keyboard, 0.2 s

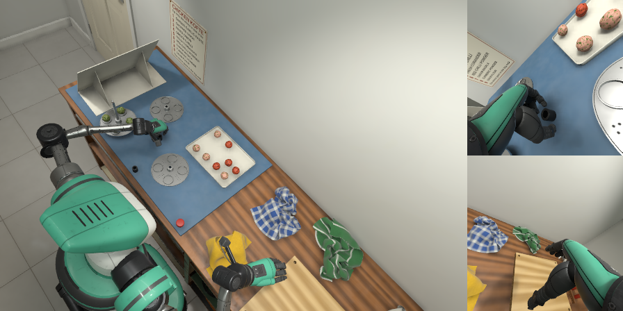R 237 1050 202, 23 97 6, 93 -24 28, 96, tips 15 -12 123, 21 106 124, 4 106 125, -13 107 122, -28 104 102. L -191 1320 871, -10 99 9, -67 0 -74, 27, tips 15 -18 124, 15 -76 126, 7 -44 74, -10 -40 66, -21 -39 59. Base. Camera 1354, 11 85 51, 99 -13 0

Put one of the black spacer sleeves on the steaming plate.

L> k6 q2 l7 x1
